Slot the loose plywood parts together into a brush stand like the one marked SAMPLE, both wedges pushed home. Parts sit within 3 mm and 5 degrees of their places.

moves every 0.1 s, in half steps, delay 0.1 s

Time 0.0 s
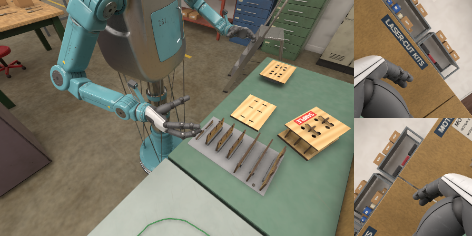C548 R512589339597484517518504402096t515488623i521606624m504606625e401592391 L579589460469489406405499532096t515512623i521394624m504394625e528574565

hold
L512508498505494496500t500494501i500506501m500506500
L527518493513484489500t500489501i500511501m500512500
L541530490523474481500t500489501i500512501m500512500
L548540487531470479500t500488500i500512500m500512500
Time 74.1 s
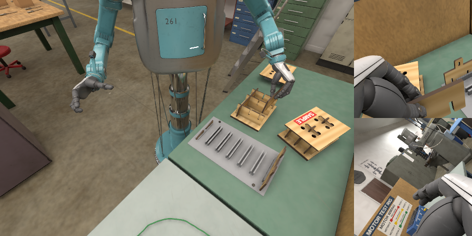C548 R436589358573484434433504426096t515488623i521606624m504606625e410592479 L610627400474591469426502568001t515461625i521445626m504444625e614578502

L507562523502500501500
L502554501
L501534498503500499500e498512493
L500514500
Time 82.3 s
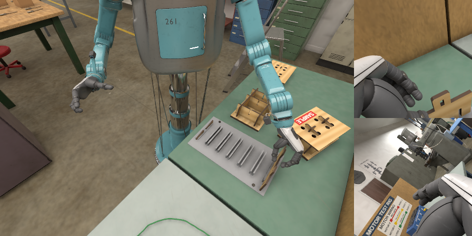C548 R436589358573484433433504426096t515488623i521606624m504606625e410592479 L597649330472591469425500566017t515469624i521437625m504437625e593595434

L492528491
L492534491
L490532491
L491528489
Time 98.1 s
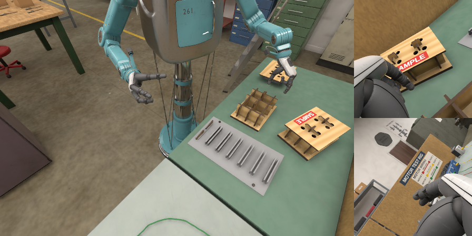C548 R485589370592484464464504407096t515488623i521606624m504606625e417592473 L629635425482598493438494578048t516496624i515411626m506456574e615591520

L591498597501524506500t500493500i500503500m500500499
L580500608500526503500t500499500i500502500m500500499
L565500617498528499500
L552500624498530496500
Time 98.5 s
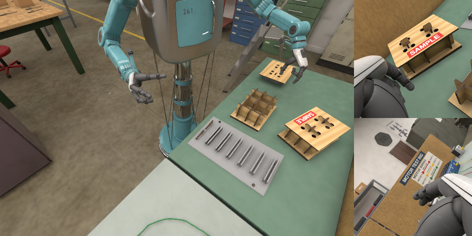C548 R485589370592484464464504407096t515488623i521606624m504606625e417592473 L649635445477597498454491588043t516492624i516412625m506456574e625577536

L539500627496532492500t499501500
L532500629497534487500
L532500629497534485500
L539500627497536482500
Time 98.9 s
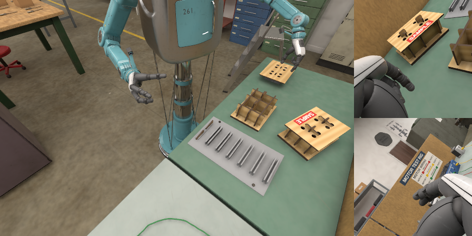C548 R485589370592484464464504407096t515488623i521606624m504606625e417592473 L658634472483599500474496597044t515494624i516413625m506456574e626563553

L543508619498536480500
L543518606499534482500
L531542576500526487500
L512572536
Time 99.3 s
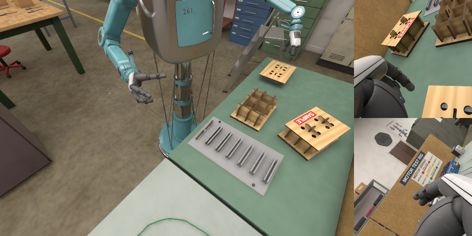C548 R485589370592484464464504407096t515488623i521606624m504606625e417592473 L668635497498600500499500600044t515494624i516413625m506456574e620563562

L501586508
L498582499
L498564499
L498542499
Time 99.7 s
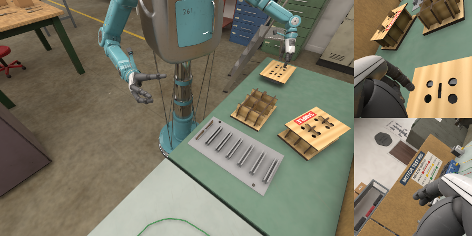C548 R485589370592484464464504407096t515488623i521606624m504606625e417593473 L670651501500600500504500600044t515494624i516413625m506456574e618573555

L497522500
L497510500
hold
hold
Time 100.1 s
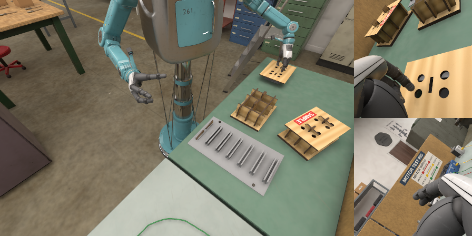C548 R485589370592484464464504407096t515488623i521606624m504606625e418593473 L670657501500600500504500600044t515494624i516413625m506456574e618577552

hold
L502506501
L503516503
L503524503
L503526503
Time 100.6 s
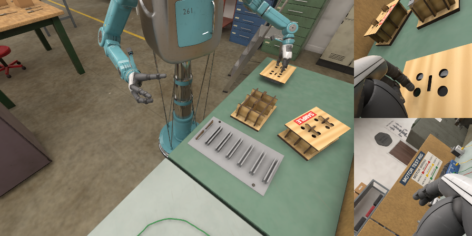C548 R485589370592484464464504407096t515488623i521606624m504606625e417592473 L670659502500600500504500600044t515494624i516413625m506456574e618577551

L502522501
L500518500
L500514500
L500512500
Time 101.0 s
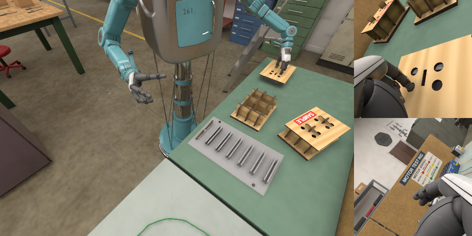C548 R485589370592484464464504407096t515488623i521606624m504606625e417592473 L670663502500600500504500600044t515494624i516413625m506456574e618580547

L500508500
hold
hold
Lt500498500i499504500
Lt500496500i499506500
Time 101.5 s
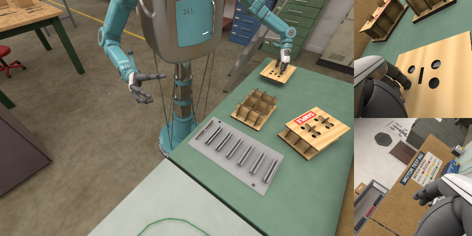C548 R485589370592484464464504407096t515488623i521606624m504606625e417593473 L670665502500600500504500600044t515494624i515413625m506456574e618581546

Lt500496500i500506500
Lt500496500i501500500
Lt501495500i501505500
Lt501489500i501511500m500500497
Lt501485499i501517498
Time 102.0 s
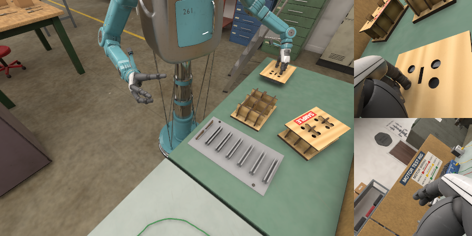C548 R485589370592484464464504407096t515488623i521606624m504606625e417593473 L670665502500600500504500600039t515491624i515417625m506456574e618581546

Lm500500497
Lt501483498i501517498m500500497
Li501515498m500500497
Lm500500497
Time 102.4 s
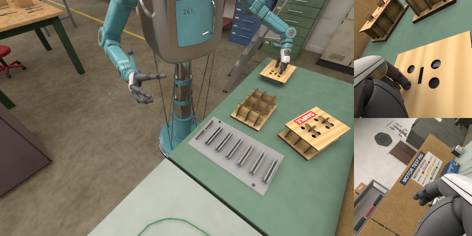C548 R485589370592484464464504407096t515488623i521606624m504606625e417593473 L670665502500600500504500600036t515489624i515420625m506456570e618581546

L500496500
L500486500m500500497
L500470500
L502442501
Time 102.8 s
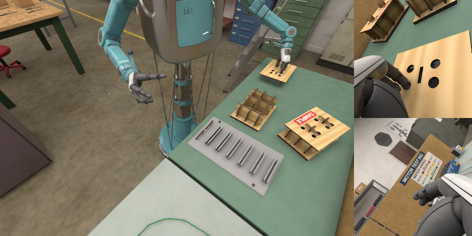C548 R485589370592484464464504407096t515488623i521606624m504606625e417593473 L670663502500600500504500600036t515489624i515420625m506456566e618581547

L502412501498500499500m500499497
L500386500e508426566
L495378493
L482402465500500500500
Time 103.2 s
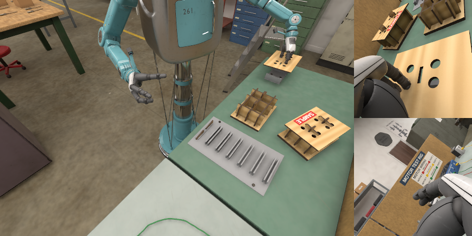C548 R485589370592484464464504407096t515488623i521606624m504606625e417592473 L670644502501600500504500600036t515489624i515420625m506455563e618570558

L469436434498498499500
L456468405497498497500
L446488385497498495500e527484476
L443498377495498493500e536486462
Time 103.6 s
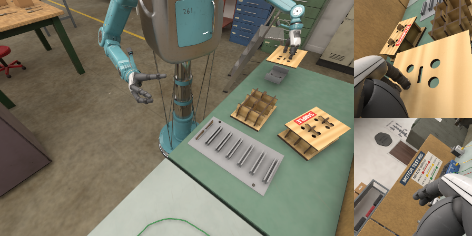C548 R485589370592484464464504407096t515488623i521606624m504606625e418592473 L665632490502600499503501600036t515489624i515420625m506455563e621561562

L440500377492498494500
L439500379492498494500
L437500380492500494500e502562440
L431500382493502492500e485586436
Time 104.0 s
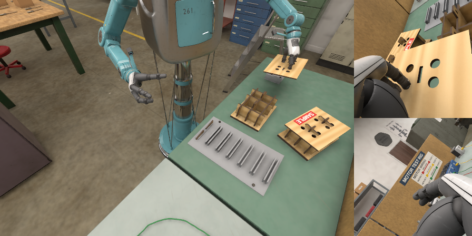C548 R485589370592484464464504407096t515488623i521606624m504606625e418592473 L651632461508600496502504600036t515489624i515420625m506455563e627561553

L422498386493502492500
L412498396491502492500
L402498405491504492500
L392500418491504492500
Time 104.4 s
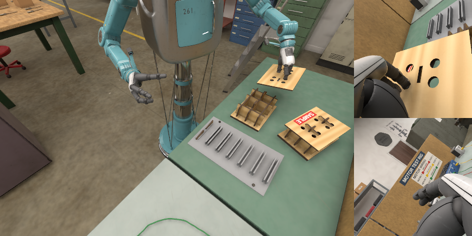C548 R485589370592484464464504407096t515488623i521606624m504606625e418592473 L637632440512599491503508600036t515489624i515420625m506455563e623579539

L387500427491504492500
L391510438491504492500
L406524447493504492500
L443546469
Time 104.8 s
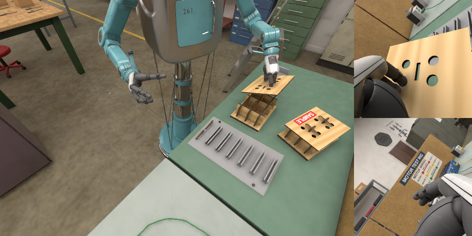C548 R485589370592484464464504407096t515488623i521606624m504606625e418592473 L611634422518597484507515599032t516487624i516424624m506455563e611593526

L479562488497502497500
L497554500
L500534503
L502514501
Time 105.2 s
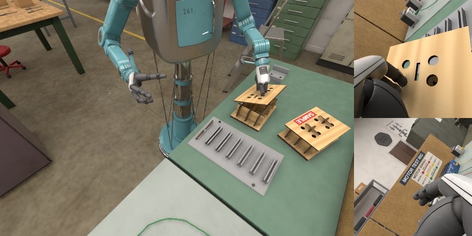C548 R485589370592484464464504407096t515488623i521606624m504606625e418592473 L606643419519597483509516598032t515487624i516424624m506455563e604598523

L500504500
hold
hold
L502500501504498501500
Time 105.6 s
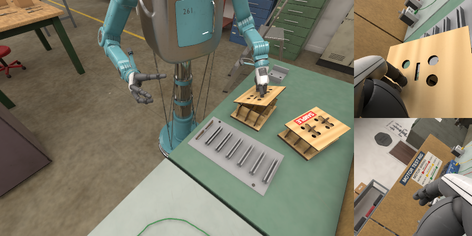C548 R485589370592484464464504407096t515488623i521606624m504606625e418592473 L606645419519597483509516598032t515487624i516424624m506455563e603599523

L503502500509498502500
L503502497516496503500
L503504500523494503500
L501504498519494502500
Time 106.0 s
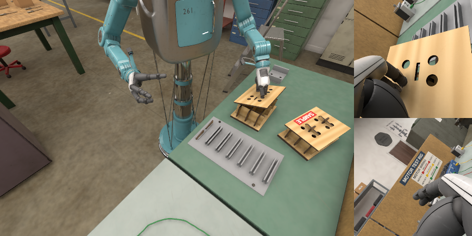C548 R485589370592484464464504407096t515488623i521606624m504606625e418592473 L607646420518598491506508600032t515487624i516424624m506455563e604599521

L501502498513496500500
L500500500507498501500
hold
L500500500
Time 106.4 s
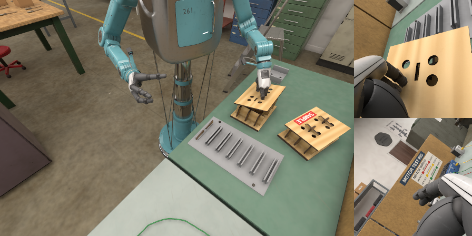C548 R485589370592484464464504407096t515488623i521606624m504606625e418592473 L607647420517598500504499600032t515487624i516424624m506455563e604599516

hold
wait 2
L500502500
L501506498501502498500
L501508498
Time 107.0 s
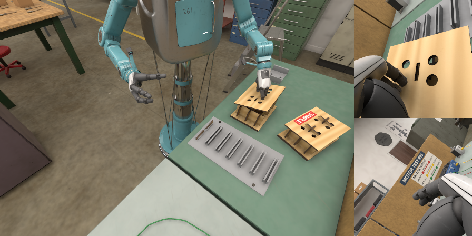C548 R485589370592484464464504407096t515488623i521606624m504606625e418592473 L607647420517598500504499600032t515487624i516424624m506455563e604599516

L503508497
L505506497500500503500
L505502497503500505500
L505502497510500510500
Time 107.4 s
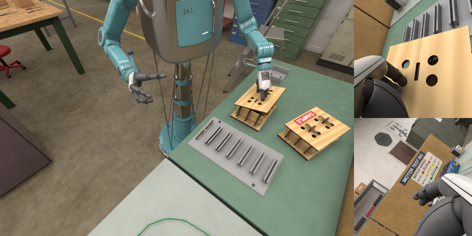C548 R485589370592484464464504407096t515488623i521606624m504606625e418592473 L608649419517598501505499600032t515487624i516424624m506455563e604598515

L504504495519500518500
L503504497519500521500
L503504497518500519500
L501506498513500516500
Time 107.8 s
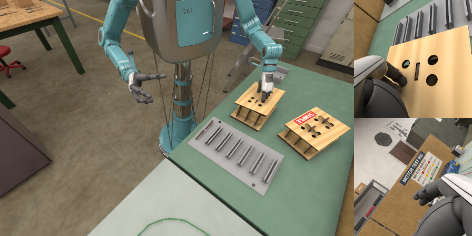C548 R485589370592484464464504407096t515488623i521606624m504606625e418592473 L608650419505599513505487599032t516487624i516424624m506455563e607597509

L500504500510500510500
L500502500
L500500500502500501500
L500500500
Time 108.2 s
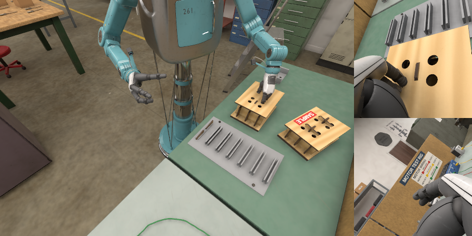C548 R485589370592484464464504407096t515488623i521606624m504606625e418592473 L608651419498598519506482598032t516487624i516424624m506455563e608595505

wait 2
L500506500
L500514500
L500522500
L500524500
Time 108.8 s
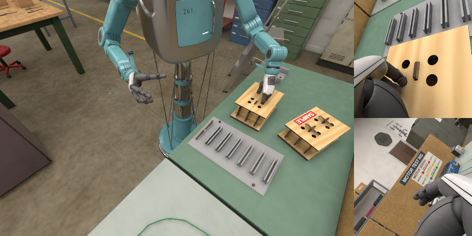C548 R485589370592484464464504407096t515488623i521606624m504606625e418592473 L608652419498598519506482598032t516487624i516424624m506455563e607596505

L500518500
L500512500t501490499i501508500
Lt500497500i500503500
Lt500501500i500499500
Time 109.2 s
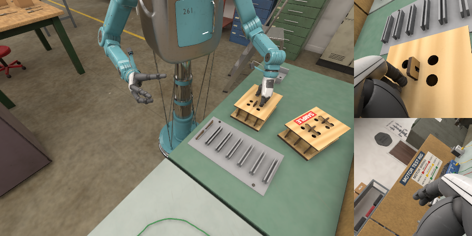C548 R485589370592484464464504407096t515488623i521606624m504606625e418592473 L608656419498598519507482598033t516487624i516424624m506455563e606596505

Lt500501500
Lt500501500i500499500
Lt500502500i500498500
Lt500505500i500494500m500500502
Lt500507500i500490501m500501506
Lt500504500i500490501
Lt499503500i500490500m500500506
